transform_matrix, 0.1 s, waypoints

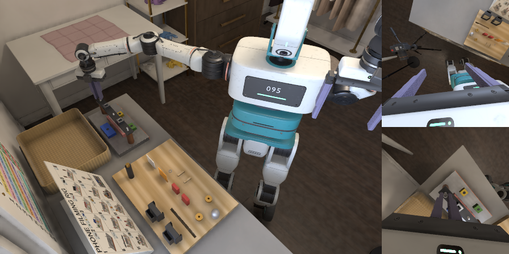R 93 -818 144, 0 0 -100, -15 99 0, 14. L 325 183 536, 0 0 -100, 0 -100 0, 128. Base. Camera 915 -40 1052, -63 -22 -75, -32 95 -1
right matrix: -0.989 -0.146 -0.001 0.093 -0.146 0.989 0.001 -0.818 0.001 0.001 -1.000 0.144; gripper: 0.014
left matrix: 1.000 0.001 0.000 0.325 0.001 -1.000 -0.002 0.183 0.000 0.002 -1.000 0.536; gripper: 0.128
base: 0.000 0.000 0.000

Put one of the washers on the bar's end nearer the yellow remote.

right matrix: -0.988 -0.153 -0.001 0.091 -0.153 0.988 -0.004 -0.819 0.001 -0.004 -1.000 0.140; gripper: 0.009
